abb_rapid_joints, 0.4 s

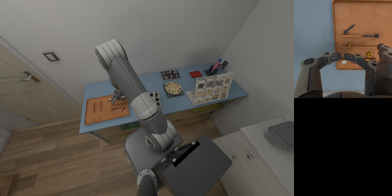R joints -8 47 -7 107 4 31 -83, 582 18 92, 1 0 -100, 39 92 1, 8, tips 0 -18 158, 30 105 171, 0 14 160, -30 106 171. Torso joints 883. Base. Head -34 57. Camera -2 117 939, 46 -31 -83, -56 -83 0
MoveAbsJ [-7.5,47.2,-6.9,106.7,4.3,30.5,-82.9], vmax, fine, tool0;
g_MoveTo 7.9;
Set_thumb [0.0,-17.6,158.1];
Set_index [30.3,105.5,170.9];
Set_middle [0.0,13.6,160.5];
Set_ring [-30.3,105.8,171.1];
Set_torso [882.8];
Set_base [0.0,0.0,0.0];
Set_head [-33.9,56.6];

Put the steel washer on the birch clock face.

MoveAbsJ [3.3,42.8,-6.5,110.7,2.1,31.2,-91.2], vmax, fine, tool0;
g_MoveTo 0.0;
Set_thumb [0.0,-14.7,156.7];
Set_index [30.3,105.6,170.8];
Set_middle [0.0,8.8,158.3];
Set_ring [-30.3,106.6,170.5];
Set_head [-33.8,56.6];
